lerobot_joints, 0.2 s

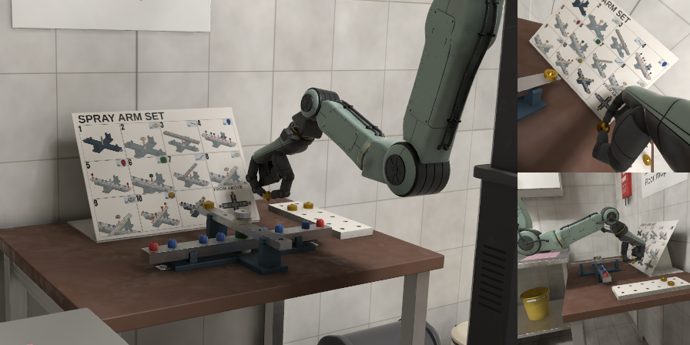R joints 3 11 99 11 -74 -18, 642 24 77, 1 -1 -100, 97 26 1, 8, tips 23 37 128, 24 75 130, 8 54 76, -14 51 67. Torso joints 753. Base. Camera -860 998 487, 83 -52 -19, -53 -85 3
{"j1.pos": 3.3, "j2.pos": 10.8, "j3.pos": 99.2, "j4.pos": 11.2, "j5.pos": -74.2, "j6.pos": -18.1, "grip.pos": 7, "thumb_x.pos": 22.6, "thumb_y.pos": 36.9, "thumb_z.pos": 127.9, "index_x.pos": 24.1, "index_y.pos": 74.9, "index_z.pos": 130.3, "middle_x.pos": 8.1, "middle_y.pos": 53.6, "middle_z.pos": 76.0, "ring_x.pos": -13.7, "ring_y.pos": 51.2, "ring_z.pos": 67.1, "t1.pos": 753.2, "forward.pos": 0.0, "left.pos": 0.0, "turn_left.pos": 0.0}

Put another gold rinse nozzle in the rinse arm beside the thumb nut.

{"j1.pos": 2.7, "j2.pos": 10.6, "j3.pos": 100.3, "j4.pos": 16.3, "j5.pos": -77.7, "j6.pos": -25.9, "grip.pos": 0, "thumb_x.pos": 23.5, "thumb_y.pos": 45.8, "thumb_z.pos": 124.7, "index_x.pos": 25.8, "index_y.pos": 65.2, "index_z.pos": 126.1, "middle_x.pos": 8.1, "middle_y.pos": 53.7, "middle_z.pos": 76.2, "ring_x.pos": -13.6, "ring_y.pos": 51.2, "ring_z.pos": 67.0, "t1.pos": 753.2, "forward.pos": 0.0, "left.pos": 0.0, "turn_left.pos": 0.0}
